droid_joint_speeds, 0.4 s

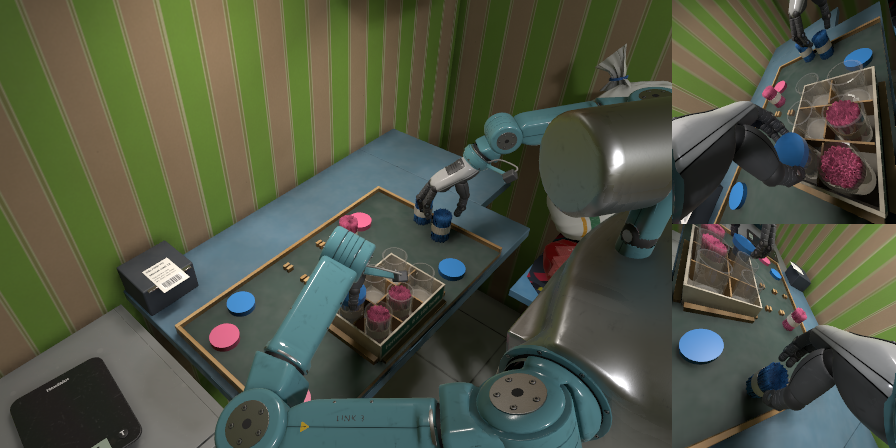R joints 107 71 -107 113 90 -42 -4, 491 -267 92, 1 0 -100, 70 71 1, 52, tips 15 14 124, 21 80 125, 4 81 125. L joints 75 37 -67 119 57 -73 31, 476 64 105, 1 0 -100, -71 70 0, 52, tips 15 -14 124, 22 -80 125, 4 -80 125. Torso joints 261. Base. Camera 35 558 824, 53 -55 -64, -73 -68 -2

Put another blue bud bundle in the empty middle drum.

[-0.01, 0.00, 0.00, 0.00, -0.01, 0.01, 0.00, 0.58, 0.000, 0.013, 0.000, 0.000, -0.016, 0.000, -0.002, -0.016, 0.001, 0.00, 0.00, 0.00, -0.01, 0.00, 0.01, -0.01, 0.45, -0.002, 0.035, 0.003, 0.000, -0.026, 0.003, 0.000, -0.015, 0.002, 0.000, 0.000, 0.000, 0.000]
